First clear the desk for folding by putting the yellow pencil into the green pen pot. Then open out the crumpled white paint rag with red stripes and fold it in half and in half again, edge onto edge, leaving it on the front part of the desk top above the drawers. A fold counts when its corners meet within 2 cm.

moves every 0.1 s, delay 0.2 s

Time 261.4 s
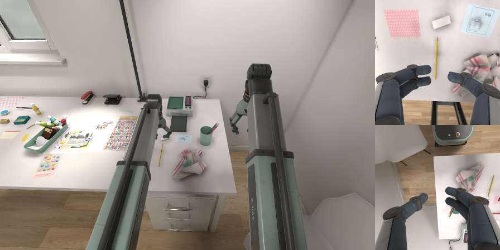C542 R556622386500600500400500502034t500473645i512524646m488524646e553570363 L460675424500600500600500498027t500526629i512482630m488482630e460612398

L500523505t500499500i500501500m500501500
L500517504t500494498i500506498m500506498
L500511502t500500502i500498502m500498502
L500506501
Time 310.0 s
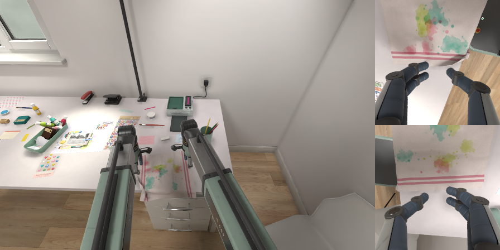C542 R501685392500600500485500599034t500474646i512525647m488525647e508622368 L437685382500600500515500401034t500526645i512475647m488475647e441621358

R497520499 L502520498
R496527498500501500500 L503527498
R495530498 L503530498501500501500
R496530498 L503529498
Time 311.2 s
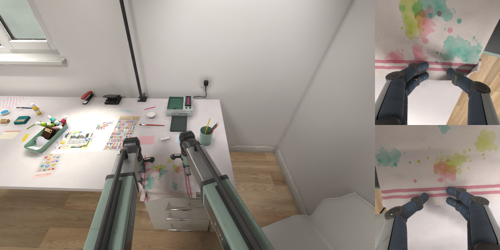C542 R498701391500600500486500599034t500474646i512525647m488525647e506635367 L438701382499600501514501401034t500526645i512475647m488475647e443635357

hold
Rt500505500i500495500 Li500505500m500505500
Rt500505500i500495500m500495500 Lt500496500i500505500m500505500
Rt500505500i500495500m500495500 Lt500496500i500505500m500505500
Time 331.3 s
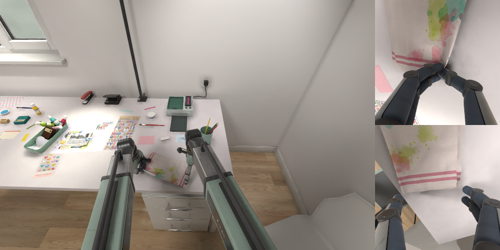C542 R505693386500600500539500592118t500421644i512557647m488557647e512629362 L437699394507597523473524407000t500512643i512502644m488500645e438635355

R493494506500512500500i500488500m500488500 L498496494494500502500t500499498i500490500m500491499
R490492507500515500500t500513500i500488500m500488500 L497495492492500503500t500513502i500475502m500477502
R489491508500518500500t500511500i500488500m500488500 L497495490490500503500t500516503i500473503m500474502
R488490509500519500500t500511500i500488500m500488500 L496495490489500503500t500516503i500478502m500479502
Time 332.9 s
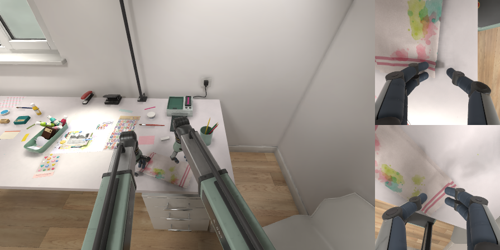C542 R492685396500600499591500542029t500474644i512520645m488520645e501622372 L435695387500600501469501405035t500527645i512475647m488475647e439631362

R481499515498526499500 L534486492502553500500
R480499515498526499500 L537490491503558501500
R480499515498526499500 L539492491503560501500
R479499516497527499500 L540493491503562501500
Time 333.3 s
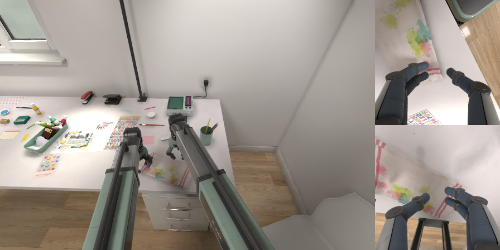C542 R486685400501600497599500515031t500475645i512523647m488523647e496622378 L443688385501600503431502428035t500527645i512475647m488475647e445625359

R479499516497527499500i500501500m500501500 L540493491503563500500
R480499516497526499500 L539493491503562500500
R483499514498523499500 L534493492502554500500
R486499511498518499500 L527494493502543500500
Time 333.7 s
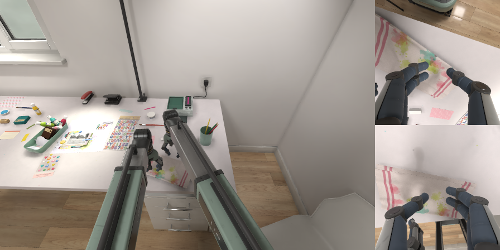C542 R479685405501600494599498486033t500474646i512524647m488524647e489622385 L456686382502600505401503487035t500527645i512475647m488475647e454623355

R491499507499512500500 L517496496501527500500
hold
hold
hold
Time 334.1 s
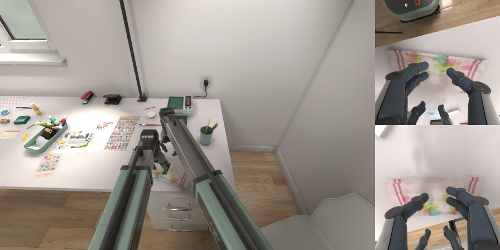C542 R475685409500600492594497467034t500474646i512525647m488525647e485622390 L464685380505600505405503532035t500527645i512475647m488475647e461622352

hold
hold
R500505499 L500504499
R500511498 L500510499
R499520496501500499500 L500520499499501501500
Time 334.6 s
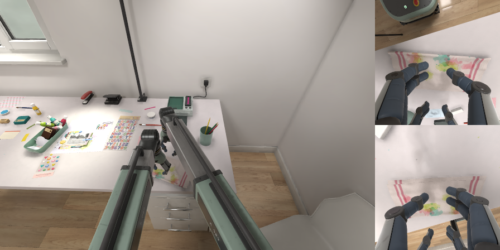C542 R475684409500600492594497466034t500474646i512525647m488525647e485622391 L465685380505600505406503534035t500527645i512475647m488475647e461621352

R499527495502500499500 L499528500
R499530495 L499531500
R499530495 L500530499
R499526497501500500500 L500525499
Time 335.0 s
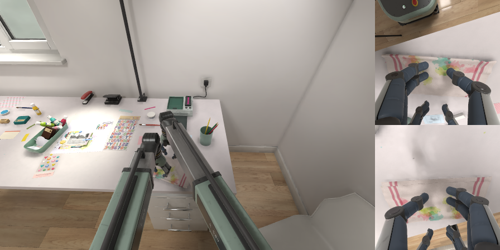C542 R475691408501600493594497466034t500474646i512525647m488525647e484626389 L464691380504600504406502535035t500527645i512475647m488475647e461626352

R500521498 L500520499
R500516499 L500515500
R500511500 L500510500
R500506500 L500506500
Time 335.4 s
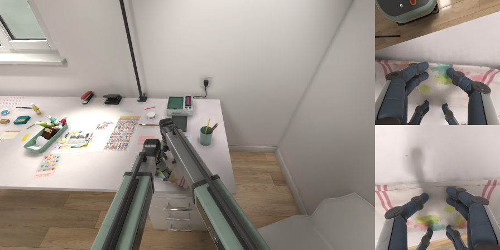C542 R474700407501600494594497466034t500474646i512525647m488525647e484634388 L464700380504600504406502535035t500527645i512475647m488475647e461633353

hold
L500503499499500500500
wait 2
Lt500501501
Rt500505500i500495500m500494500 Lt500497501i500504501m500506500
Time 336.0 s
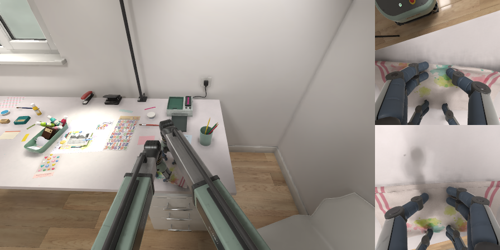C541 R474701407501600495594497466034t500474645i512525646m488525647e484636388 L464701380504600505406502535034t500526645i512475646m488475647e461635353

Lt500496501
Li500505500
Rt500505500i500496500m500494499 Lt500495500i500506500m500506500
Rt500505500i500496500m500494499 L501503500t500495500i500506500m500506500
Rm500494500 L501503500t500495500i500505500m500506500
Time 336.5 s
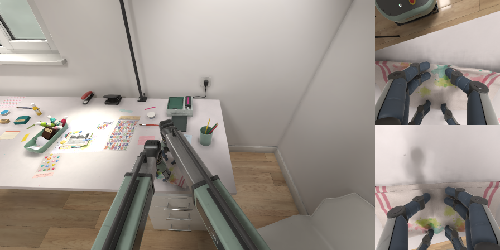C541 R474701407501600495594497466026t500478645i512522646m488520647e484636388 L464701380504600504406502535028t500523646i512478647m488479647e461635353

Rt500505500i500496500 Lt500495500i500505500m500506500
Rt500504500m500496500 Lt500495500i500505500m500506500
Rt500504500i500497501m500495500 Lt500495500i500505500m500506499
Rt500504500i500502501m500495500 Lt500496500i500505500m500506499
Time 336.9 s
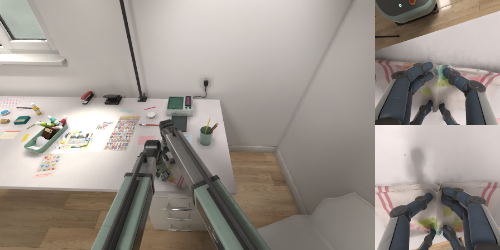C541 R474701407501600495594498466017t500483645i512519646m488514647e484636388 L464701380504600504406502535017t500518645i512484647m488485647e461635353

Rt500504500m500495500 Lt500496500i500505500m500506499
Rt500504501m500494500 Lt500496500i500505500m500505500
Rt500504500m500494500 Lt500496500i500504500m500504500
Rt500505500m500494500 Lt500496500i500505500m500505500
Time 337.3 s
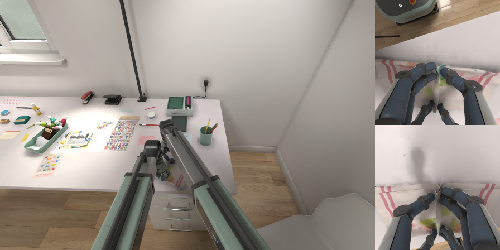C541 R474701407501600495594498466009t500487645i512517646m488510647e484636388 L464701380504600504406502535006t500513645i512489646m488492646e461635353

Rt500506500m500493500 Lt500496500i500505500m500505500
Rm500493499 Lt500501500i500505500m500506500
Rt500507497i500496499m500493497 Li500506500
Rt500520489i500484495m500482491 Li500506500m500502499
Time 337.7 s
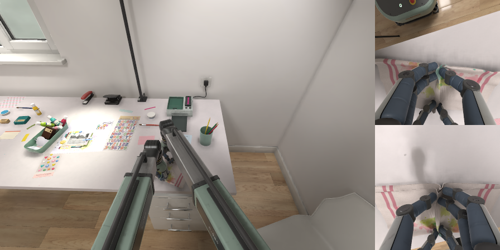C541 R474701407501600495594498466004t500491646i512518646m488506648e484636388 L464701380504600504406502535000t500511646i512493647m488494647e461635354

Rt500531480i500475490m500473484 Lt500492497i500506497m500507496
Rt500533477i500476489m500470482 Lt500478490i500514492m500516491
Lt500468481i500522486m500525485
Lt500466478i500524484m500527483
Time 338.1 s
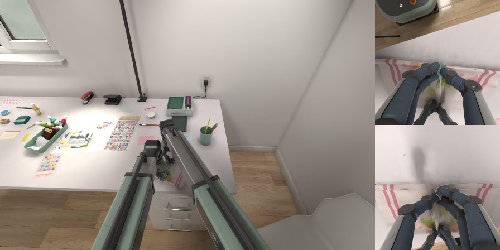C541 R474701407501600494594498466000t500494645i512508644m488505647e484636388 L464701380504600504406502535000t500513646i512497647m488497647e461634354

R501502501 L500502499
R501498501 L500498499
R501492501 L499492499
R500483501 L499483499
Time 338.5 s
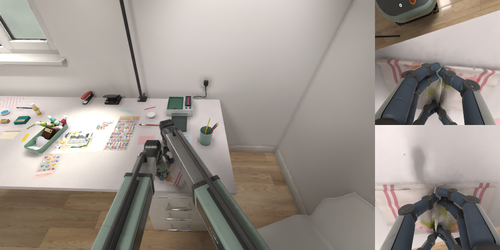C541 R474701407501600494594497466000t500494645i512507643m488505647e484636388 L464701380504600504406502535000t500510645i512498646m488497646e461635354

R501476500m500470482 L500476499
R501474500 L500475499
R501478500 L500479499
R501485501 L500486499
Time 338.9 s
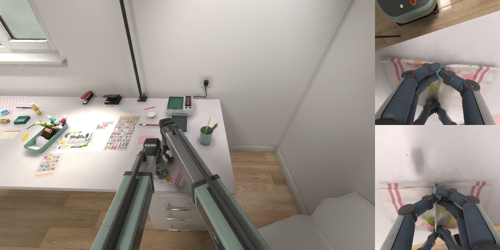C542 R474697406501600494594497466000t500494645i512507643m488505647e484633387 L464697380504600504406502535000t500510644i512498645m488497646e461631353

L500492499
hold
R501498501
hold
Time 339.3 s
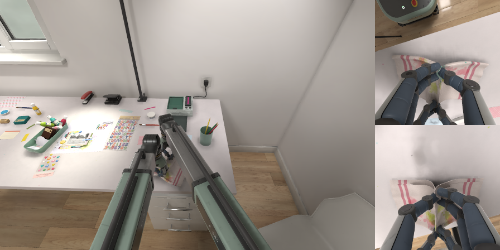C542 R474692406501600494594497466000t500494645i512507643m488505647e484628387 L464692380504600504406502535000t500510644i512498645m488497646e461627353

hold
R507495499 L506495498
R515490498499500501500 L514490496501500500500
R529480494498500501500 L528481492502500500500
R542472491497500502500 L541472489504500500500
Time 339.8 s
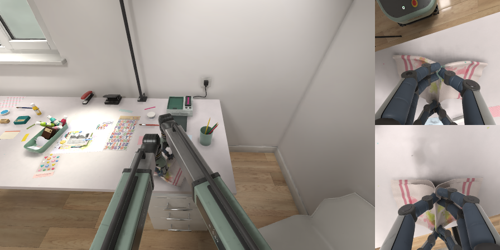C542 R474692406501600494594497466000t500494645i512507643m488505647e484628387 L465692380504600504406502535000t500510644i512498645m488497646e461627353

R552464489497500502500 L551465486504500499500
R558460487497500503500 L557461485505500499500
R560460487496500502500 L558461484504500499500
R560461487496501502500 L558462484504500499500
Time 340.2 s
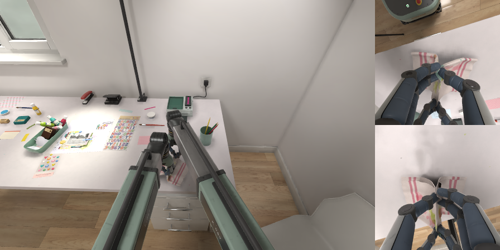C542 R485685404499600492594498466000t500494645i512507643m488505647e495622386 L475684377504600507406501535000t500510644i512498645m488497646e470621348

R557464487496501500500 L556465485502500498500
R553467488497500498500 L553468486501500496500
R545474490497500496500 L545475488500500495500
R535482493497500495500 L534483491499500494500
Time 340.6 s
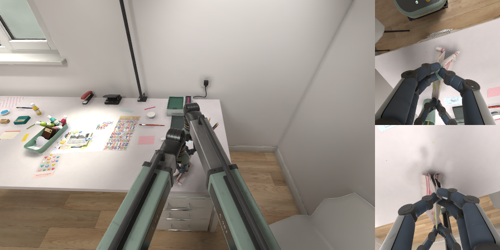C542 R503673400496599488594499466000t500494645i512507643m488505647e511612383 L493673373505599512406500535000t500509644i512498645m488497646e483612342

R514496500498500494500 L513496498498500494500
R492509506498500494500 L491510505498500494500
R470522513498500494500 L469523512498499494500
R456530518498500495500 L455530517498500494500
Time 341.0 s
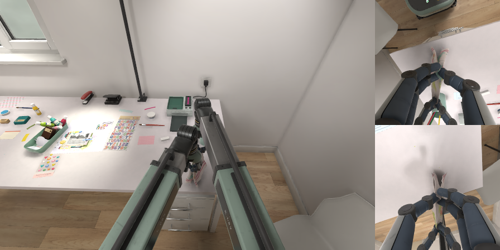C542 R515667397500599485594495466000t500494645i512507643m488505647e519607382 L505667371509599512406505535000t500509644i512498645m488497646e490608340

R447534521498500495500 L446534520498500495500
R442535522499500495500 L441536521498500495500
R441536522503500497500 L440536521498500495500
R441535521508500499500 L440535521498500496500
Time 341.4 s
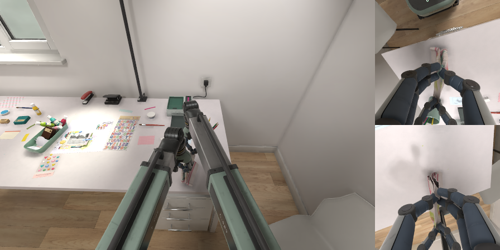C542 R506673401506598483593488466000t500494645i512507643m488505647e506614388 L496673374516598509407511535000t500509644i512498645m488497646e478614345

R444533520513500502500 L442533521499500496500
R446530518516501504500 L444532520499499497500
R451528517517501506500 L448529518499499497500
R455525515516501507500 L453527516
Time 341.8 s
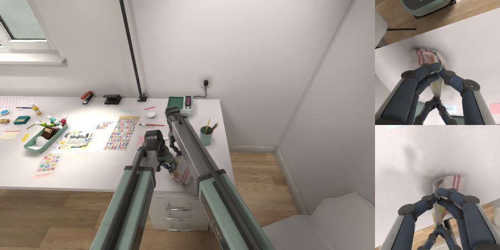C542 R485686409509599488593487466000t500494645i512507643m488505647e489624393 L476686382521597507408518535000t500509644i512498645m488497646e462624353

R462521513514500507500 L459522514
R469517511512500506500 L466518511500500500500
R478512508509500505500 L475513508
R486508506507500504500 L483509506
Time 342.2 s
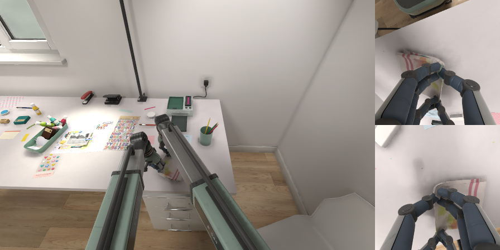C542 R470695414503600505593499464000t500494645i512507643m488505647e479631389 L460695387524597506408521534000t500509644i512498645m488497646e448631359

R493504504 L490505503
hold
hold
hold
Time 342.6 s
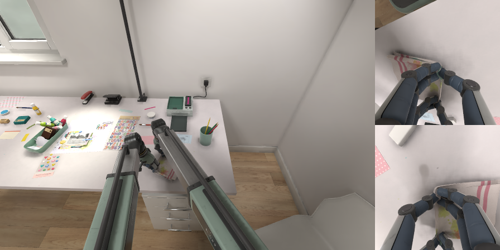C542 R464699416498599513593506464000t500494645i512507643m488505647e476634386 L454699390524597506408521534000t500509644i512498645m488497646e443634362

hold
R500498501501500500500t500531478i500484492 L498498499500500501500t500469480i500523486m500526484
R499497502502500500500t500521486i500491496m500481489 L497497500501500503500t500479487i500513492m500516490
R496495503503500499500t500498497i500506501m500503497 L495496500502500506500t500499497i500493499m500495498
R495494504504500499500t500482500i500516503m500518499 L494496501503500508500t500515501i500479501m500480500
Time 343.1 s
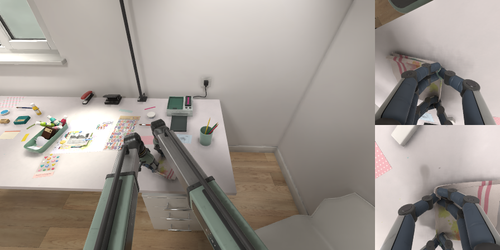C542 R463699416498599514593507464000t500494645i512507643m488505647e476635386 L453699390524597506408520534000t500509644i512498645m488497647e442635362

R493493504505500499500t500478501i500519504m500521500 L492495501504500510500t500518501i500476501m500477500
R492494504505500500500t500480502i500516503m500520501 L492494502504500510500t500518503i500480502m500479501
R491493503505500500500t500491501i500507501m500509500 L492493503504500509500t500508501i500491501m500491501
R490493504505500500500t500498500m500502500 L491492503503500508500t500502500i500498500
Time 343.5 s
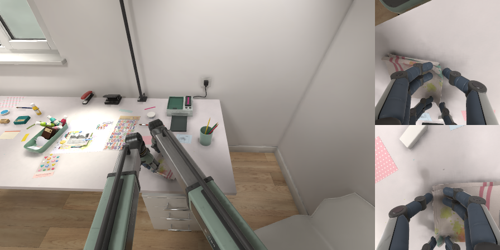C542 R461698418499599517593507464019t500482645i512519646m488517646e474634385 L451698390517598508407513535019t500519645i512483646m488483646e444633361

R488490504505501501500t500501500i500499500 L488491504502500506500t500499500m500501500
R486490505505501502500 L485490505i500501500
R486495505505500502500 L485495505501500502500
R488504504505500502500 L487503505
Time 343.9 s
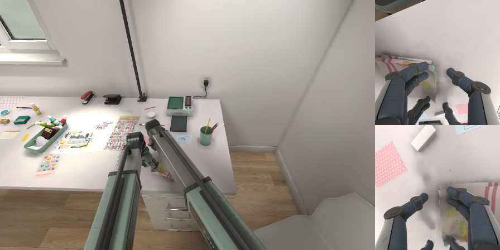C542 R457695419499597523593510464035t500473645i512525647m488525646e471633384 L447695392507599512406503535035t500527645i512475646m488474647e446631360

R492511502504500502500 L492511503
R496515501503500502500 L496515502
R499512500 L499512500
R500505500 L500505500
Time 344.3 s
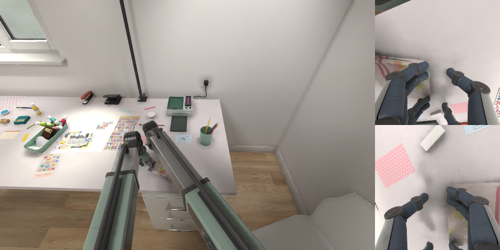C542 R454697421497596528593513465034t500474645i512525647m488525646e468634382 L443697393506599512406501535034t500526646i512475647m488475647e443631361

R501490500500500500500 L500490499
R503476500498500499500 L501476499
R511466500496500498500 L505466495499500501500
R521463500493500498500 L509463489498500501500
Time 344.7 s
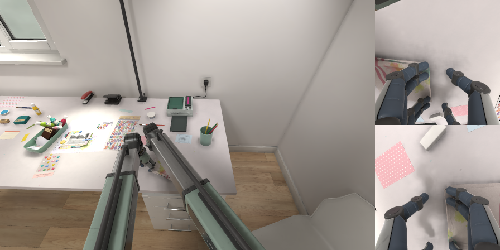C542 R453698421496596529593514465034t500474645i512525647m488525646e469636382 L443697393506599513406501535034t500526646i512475647m488475647e443633361

R535466500490500497500 L515466483496499502500
R544468500488500497500 L518469478495499502500
R550471500487500498500 L521471476495499502500
R553472500487500498500 L522472474494500502500
